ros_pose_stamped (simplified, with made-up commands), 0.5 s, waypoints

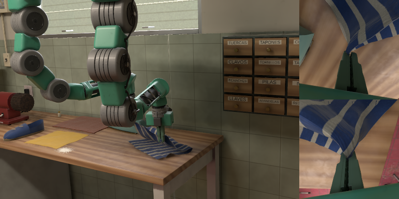R 356 -123 66, 5 0 -100, 38 -93 2, 3. L 460 143 78, 5 -1 -100, -93 -37 -5, 2. Base. Camera -844 -1056 579, 76 62 -20, 63 -78 -5
right_pose: {position: {x: 0.3563, y: -0.1226, z: 0.0664}, orientation: {x: 0.981, y: 0.192, z: 0.026, w: 0.004}}
right_gripper: {position: 0.0025}
left_pose: {position: {x: 0.4595, y: 0.1428, z: 0.0780}, orientation: {x: -0.828, y: 0.561, z: -0.024, w: 0.012}}
left_gripper: {position: 0.0018}
base: {forward: 0.0000, left: 0.0000, turn_left: 0.000}

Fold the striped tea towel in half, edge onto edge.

right_pose: {position: {x: 0.4209, y: -0.1495, z: 0.1346}, orientation: {x: 0.979, y: 0.191, z: 0.072, w: 0.016}}
right_gripper: {position: 0.0004}
left_pose: {position: {x: 0.5304, y: 0.1150, z: 0.1652}, orientation: {x: -0.826, y: 0.558, z: -0.063, w: 0.040}}
left_gripper: {position: 0.0000}
base: {forward: -0.0001, left: 0.0000, turn_left: 0.000}
